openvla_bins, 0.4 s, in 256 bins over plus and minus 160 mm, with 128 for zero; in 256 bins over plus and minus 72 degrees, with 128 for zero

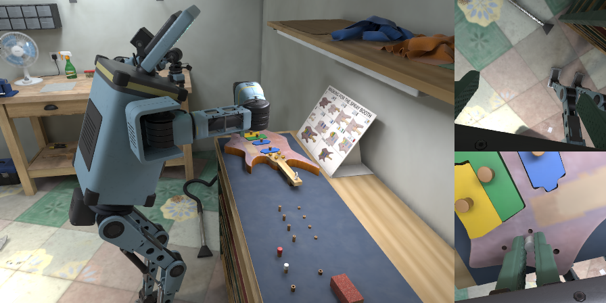R 69 -86 1497, 2 89 46, 9 46 -88, 11. L -262 -301 1716, 2 88 47, 49 40 -78, 110. Base. Camera 711, -2 -89 -46

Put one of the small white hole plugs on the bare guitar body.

127 131 130 128 128 128 0 128 128 128 128 128 128 255 128 128 128
